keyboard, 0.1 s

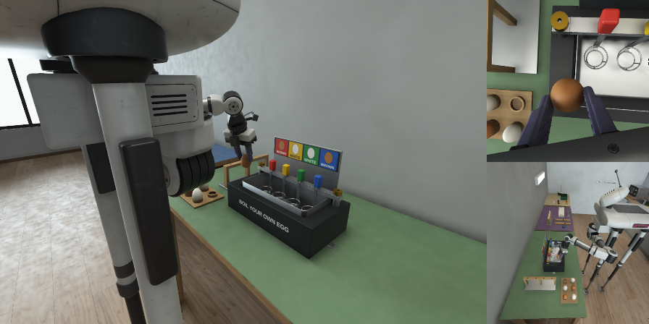R 4 277 830, 19 94 28, 82 0 -57, 38. Base. Camera 1275, 0 33 94, 100 1 0

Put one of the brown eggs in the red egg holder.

> d15 f9 s3 e3 x3
